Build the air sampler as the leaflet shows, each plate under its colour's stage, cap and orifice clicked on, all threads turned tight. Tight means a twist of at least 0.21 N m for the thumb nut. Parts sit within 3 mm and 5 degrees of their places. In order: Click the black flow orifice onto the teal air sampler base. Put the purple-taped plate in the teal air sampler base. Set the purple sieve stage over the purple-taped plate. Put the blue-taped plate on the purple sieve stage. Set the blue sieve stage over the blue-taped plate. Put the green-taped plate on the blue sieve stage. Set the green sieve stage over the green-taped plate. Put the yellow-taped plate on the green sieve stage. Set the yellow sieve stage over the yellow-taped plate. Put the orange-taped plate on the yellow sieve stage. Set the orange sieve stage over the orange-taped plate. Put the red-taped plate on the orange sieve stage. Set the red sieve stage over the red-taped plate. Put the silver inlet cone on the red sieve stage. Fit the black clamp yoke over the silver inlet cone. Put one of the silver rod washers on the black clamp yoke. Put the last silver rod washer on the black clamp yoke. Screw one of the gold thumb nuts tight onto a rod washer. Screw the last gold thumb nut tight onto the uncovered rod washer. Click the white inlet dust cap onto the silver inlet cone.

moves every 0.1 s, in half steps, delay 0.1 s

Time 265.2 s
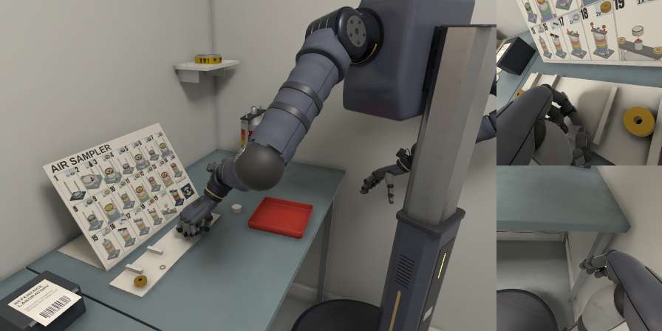C524 R618647519475593472441508580096t515488623i521606624m504606625r487607622l472604602e699553480 L459641450499600500591501542004t518467606i519441608m506456565r490459558l479459553e504560390

L499446521t499499499i500503499m500500501r499499500
L500442541500508500500m500500502r500500501l500501501
L500450564500522500500r500500502l500501502
L501456581499530498500m500500502e472504533
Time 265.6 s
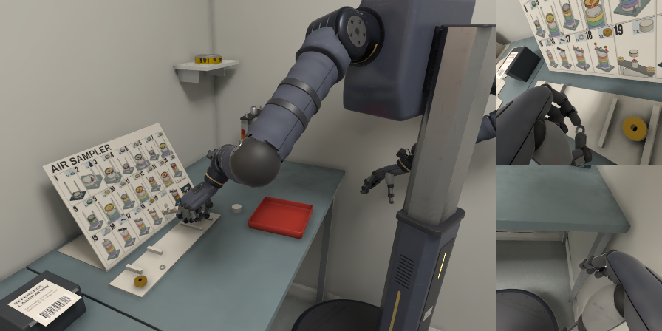C524 R618647519475593472441508580096t515488623i521606624m504606625r487607622l472604602e699553480 L459630457499600500592501538004t517467606i518441608m506456566r490458559l478459553e500559391

L501456594499532498500e471512547
L503454603502530499500e474520554
L503454606502530499500
L501454604500532500500
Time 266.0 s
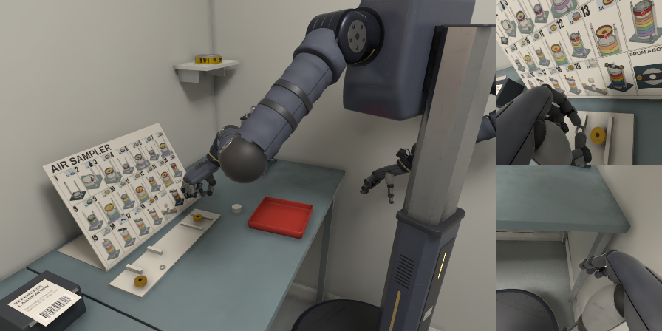C524 R618647519475593472441508580096t515488623i521606624m504606625r487607622l472604602e699553480 L460621477500600500599500516004t517467606i518441608m506456567r490458560l478459554e495562403

L504454604500534500500
L510454602500532500500
L515452601500530500500
L519452600502530499500
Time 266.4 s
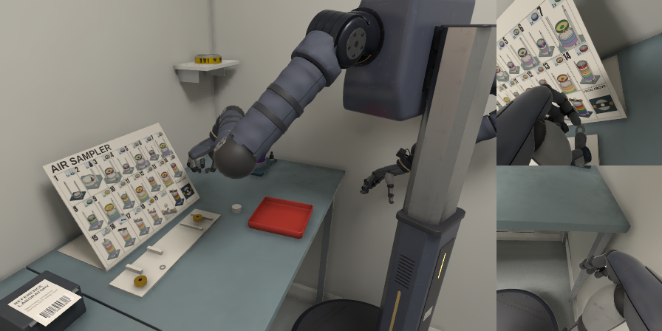C524 R618647519475593472441508580096t515488623i521606624m504606625r487607622l472604602e699553480 L462610500500600499600500492004t517467606i518441608m506456567r490458560l478459554e491566419

L522452601502530499500e482502576
L523452599500530500500
L525452598500530500500
L530452599502532499500
